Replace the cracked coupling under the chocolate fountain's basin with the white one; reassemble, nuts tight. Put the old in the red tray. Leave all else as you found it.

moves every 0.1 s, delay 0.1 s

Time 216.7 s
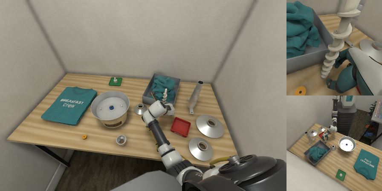C546 R537668380487594532592499539037t514521624i523572625m506573625r490540566l479539560e538632275 E477546

R504484485497504506500
R505493481495507510500
R504498479494508513500
R496498482493507514500
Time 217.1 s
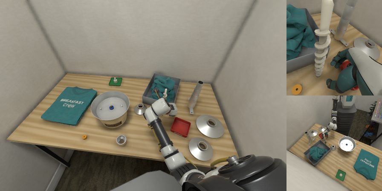C546 R539663373479593529594511533037t514521624i523572625m506573625r490540566l479539560e543632273 E477546

R486493487493503515500
R472487495493498516500
R462483501493494516500
R455480505493492517500
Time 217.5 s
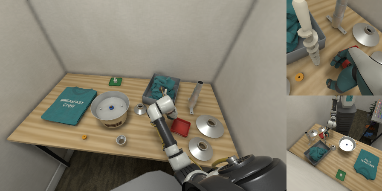C546 R531660369460589521590534528037t514521624i523572625m506573625r490540566l479539560e542632276 E477546

R454480506493491516500
R456481511494491514500
R459482517496492512500
R462482527500492508500
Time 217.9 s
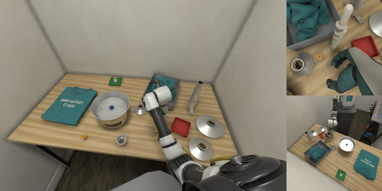C546 R512653372440580507577554534037t514521624i523572625m506573625r490540566l479539560e535628286 E477546

R467484536503493503500
R471486541505493500500
R474487541506494499500
R480489532505495499500
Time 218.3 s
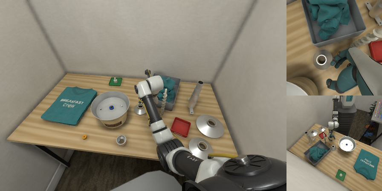C546 R499647386436577504570556544037t514521624i523572625m506573625r490540566l479539560e525620298 E477546

R487492521504497499500
R494495509
R498497502
hold
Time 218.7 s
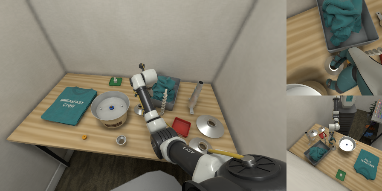C546 R495645394437577504569554549037t514521624i523572625m506573625r490540566l479539560e522616302 E477546

hold
Ri500502501
Rt500493502i500510503m500505501r500499505l500500501
Rt500481502i499518502m499516502r499502525l501497513
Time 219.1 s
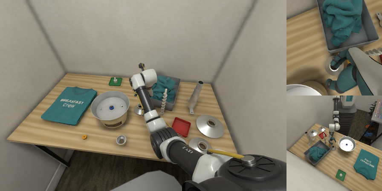C546 R495645394437577505569553549038t514521624i523573626m506573625r490540566l479539560e522616302 E477546

Rt501472500i498527499m498526501r497527550l499509537
Rt501474497i498524496m498526499r496559549l495542547
Rm498519498r498559530l492566529
Ri499506498r500536508l494552508
